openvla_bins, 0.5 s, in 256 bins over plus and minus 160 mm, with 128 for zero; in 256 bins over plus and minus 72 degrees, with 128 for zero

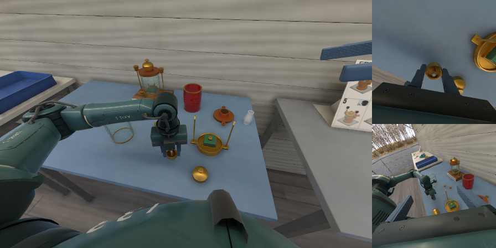R 250 -102 218, -86 -7 51, 46 -57 69, 110. L -53 106 497, 0 73 69, 100 -6 7, 39. Base. Head 13 44. Camera 488, 0 -72 -70

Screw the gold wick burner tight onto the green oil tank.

128 128 128 128 128 128 255 200 83 133 128 105 107 78 128 128 128 128 128
